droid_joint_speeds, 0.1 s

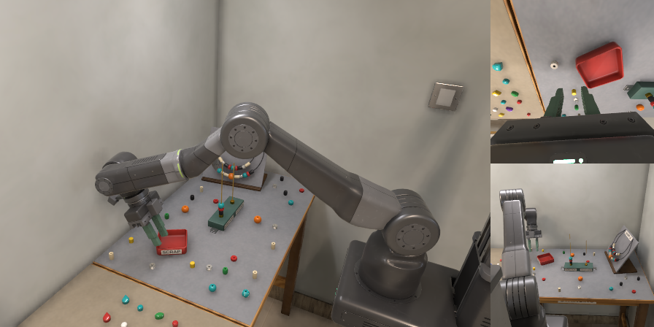R joints -18 70 39 3 96 8, 666 138 86, -41 -7 -91, 16 -99 0, 32. Torso joints 443. Base. Camera 162 776 748, 33 -82 -47, -91 -40 5

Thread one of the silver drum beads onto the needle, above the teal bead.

[-0.13, 0.19, -0.17, 0.05, -0.05, 0.08, 0.71, 0.001, 0.000, 0.000, 0.00]
